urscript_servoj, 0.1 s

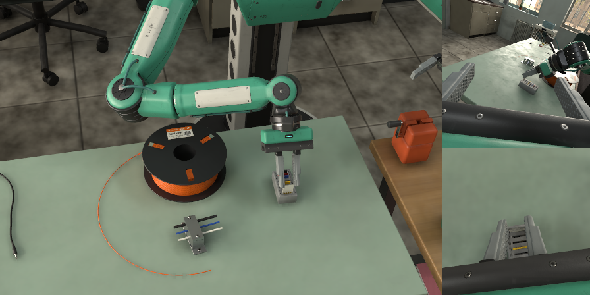R joints 56 34 -64 114 -151 93 68, 630 -138 67, 63 -5 -78, -7 -100 0, 23. L joints 23 47 -10 117 -73 47 -32, 574 202 240, 44 -90 -7, -89 -44 13, 110. Torso joints 561. Camera 1578 -533 1252, -66 16 -73, 21 98 3
servoj([0.9802, 0.5967, -1.1109, 1.9967, -2.6370, 1.6192, 1.1863]) # right
rq_move(202) # right
servoj([0.3962, 0.8195, -0.1800, 2.0440, -1.2821, 0.8223, -0.5567]) # left
rq_move(0) # left
set_torso([0.561])

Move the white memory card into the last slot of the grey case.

servoj([0.9773, 0.5970, -1.1124, 1.9952, -2.6399, 1.6156, 1.1869]) # right
rq_move(255) # right
